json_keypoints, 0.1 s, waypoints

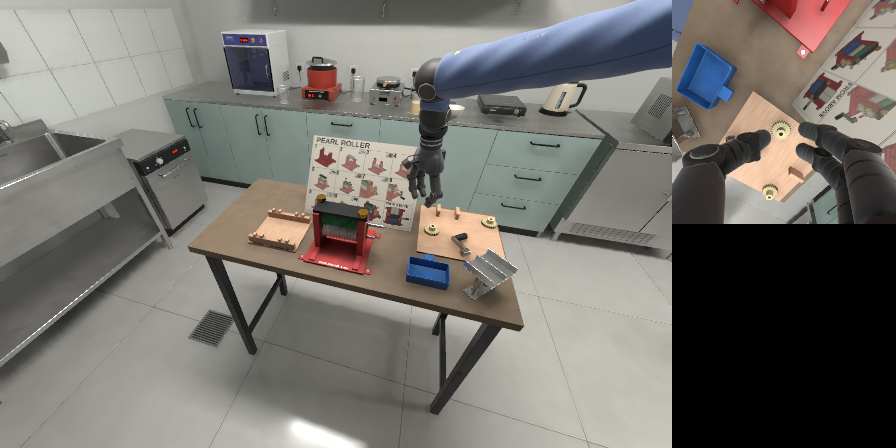R 879 -259 168, 4 -10 -99, 95 31 0, 33, tips 0 -29 176, 15 28 178, -15 27 178. Base. Head 2 39. Camera 143 -2 649, 77 3 -63, 4 -100 0
{"arm": {"points": [874.6, -246.7, 287.1, 853.8, -267.3, 167.7, 904.6, -250.8, 168.0], "thumb": [0.0, -28.5, 176.2], "index": [15.2, 27.7, 177.8], "middle": [-15.2, 26.9, 177.8]}, "base": [0.0, 0.0, 0.000], "head": [0.036, 0.680]}

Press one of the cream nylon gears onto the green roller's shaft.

{"arm": {"points": [879.8, -301.7, 223.9, 860.4, -324.3, 104.7, 910.8, -307.1, 105.1], "thumb": [0.0, -28.0, 176.1], "index": [15.2, 28.2, 177.8], "middle": [-15.2, 27.3, 177.9]}, "head": [0.026, 0.681]}
